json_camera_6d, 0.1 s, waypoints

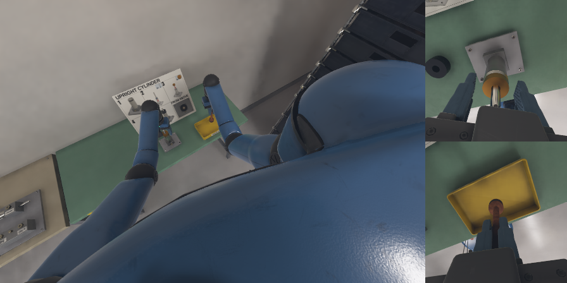R -7 -179 900, 0 44 90, 94 -30 15, 11. L -279 -50 870, 0 44 90, 99 -10 5, 58. Base. Camera 1750, 0 -44 -90
{"right": {"position": [-0.007, -0.179, 0.900], "rotation": [-0.333, -0.848, 0.412, 0.943, -0.298, 0.149], "gripper": 0.011}, "left": {"position": [-0.279, -0.050, 0.870], "rotation": [-0.113, -0.890, 0.441, 0.994, -0.102, 0.048], "gripper": 0.058}, "base": [0.000, 0.000, 0.000]}

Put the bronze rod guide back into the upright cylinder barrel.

{"right": {"position": [-0.007, -0.179, 0.901], "rotation": [-0.333, -0.848, 0.412, 0.943, -0.298, 0.149], "gripper": 0.000}, "left": {"position": [-0.279, -0.053, 0.865], "rotation": [-0.113, -0.892, 0.438, 0.994, -0.102, 0.049], "gripper": 0.058}, "base": [0.000, 0.000, 0.000]}
